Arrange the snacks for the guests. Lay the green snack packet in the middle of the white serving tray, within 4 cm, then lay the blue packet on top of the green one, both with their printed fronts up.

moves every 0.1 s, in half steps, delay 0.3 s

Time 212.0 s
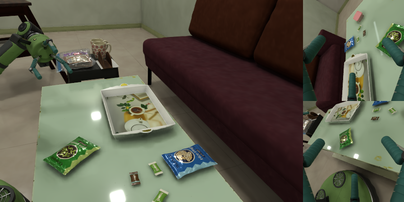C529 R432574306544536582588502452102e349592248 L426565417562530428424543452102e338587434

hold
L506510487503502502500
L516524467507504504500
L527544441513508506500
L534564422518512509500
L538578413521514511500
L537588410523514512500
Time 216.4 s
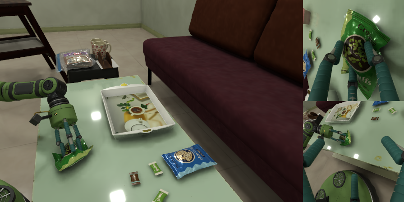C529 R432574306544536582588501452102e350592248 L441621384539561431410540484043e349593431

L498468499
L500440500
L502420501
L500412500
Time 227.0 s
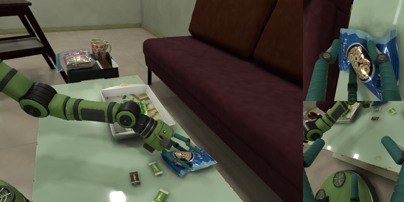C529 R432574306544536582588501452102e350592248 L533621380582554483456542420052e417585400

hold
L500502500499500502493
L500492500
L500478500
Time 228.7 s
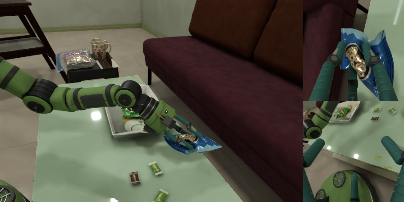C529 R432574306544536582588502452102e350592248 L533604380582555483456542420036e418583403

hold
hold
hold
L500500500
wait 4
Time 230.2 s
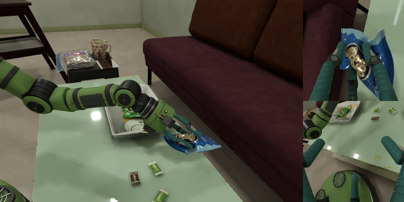C529 R432574306544536582588502452102e350592248 L532603381582555484456542420036e418583403

L423470615501492503500e438522565
L420474620501492503500
L419478622501490503500
L419482622501490503500
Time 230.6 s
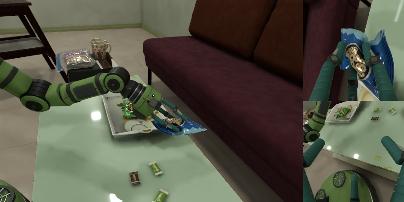C529 R432574306544536582588502452102e349592248 L522598396582555486458541419036e410587411

L419484622501490503500
L419488622501492503500e426496569
L418494623501492503500e424492565
L418502623501492503500
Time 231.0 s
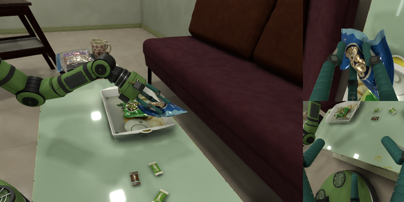C529 R432574306544536582588502452102e349592248 L509594415582556490462541417036e400589423

L419514622501492503500
L425536613501494503500
L433558604501494503500
L448580579
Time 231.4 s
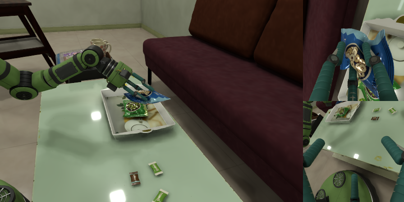C529 R432574306544536582588502452102e349592248 L496593434582557494465541416036e388589433

L466590554
L482582529
L493566512e484510492
L496542502e490504496
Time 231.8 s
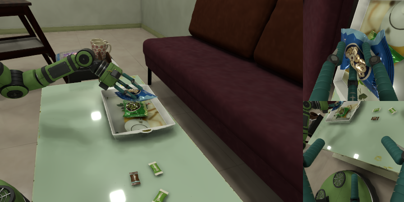C529 R432574306544536582588502452102e349592248 L486604450581558496467540415036e374590436

L497522501e496502500
hold
hold
hold
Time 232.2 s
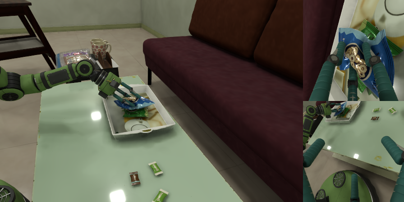C529 R432574306544536582588502452102e349592248 L485612452581558497467541415036e372591435

hold
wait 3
L503498499500500500522
L507494500500500500540
L514490500500500500539
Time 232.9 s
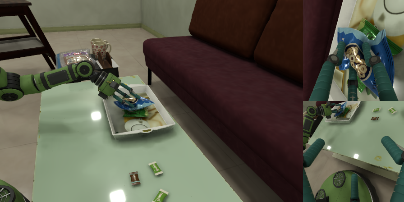C529 R432574306544536582588501452102e350592248 L485613452581559497467541415036e372591435

L519488500500500500540
L523488498
L524486499
L520480498
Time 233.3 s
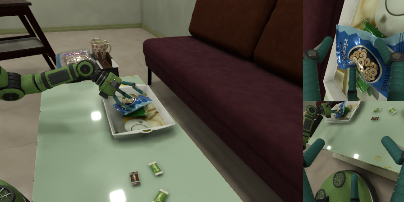C529 R432574306544536582588501452102e350592248 L486612452581558497467541415085e373591435

L512474500
L506458499
L500440500
L494420501
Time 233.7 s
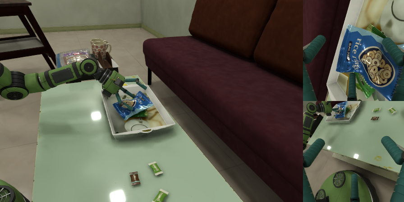C529 R432574306544536582588502452102e350592248 L489609451581559497467540415102e377590435

L487406501
L474404500e495474530
L461410502
L452430501
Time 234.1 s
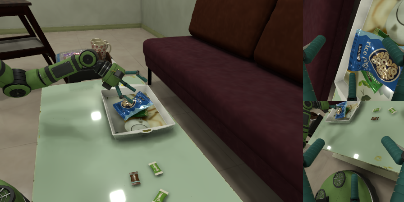C529 R432574306544536582588502452102e350592248 L489598451581558497467541415102e379588438

L452450501
L466472502
L480488502
hold
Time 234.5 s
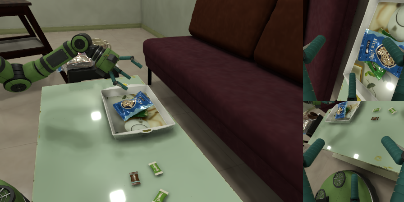C529 R432574306544536582588501452102e349592248 L483586452581558497467541415102e377585441

hold
hold
hold
hold
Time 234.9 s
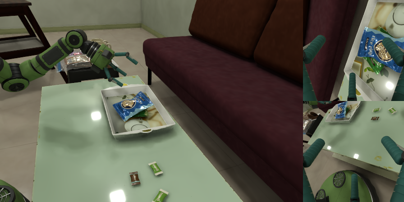C529 R432574306544536582588502452102e349592248 L480584452581558497467541415102e374585442

hold
hold
hold
hold
hold
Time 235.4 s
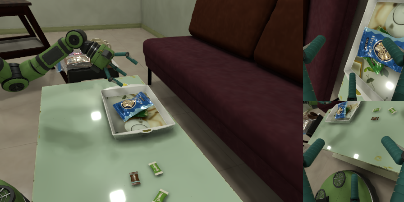C529 R432574306544536582588502452102e349592248 L480584452581558497467541415102e374585442

hold
hold
hold
hold
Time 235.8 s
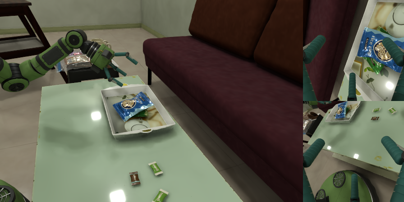C529 R432574306544536582588502452102e349592248 L480584452581558497467541415102e374585442

hold
hold
hold
hold
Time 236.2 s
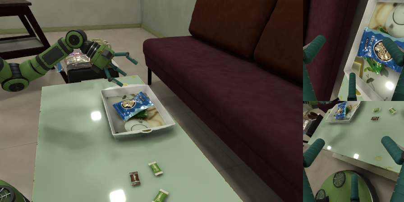C529 R432574306544536582588502452102e349592248 L480584452581558497467541415102e374585442

done
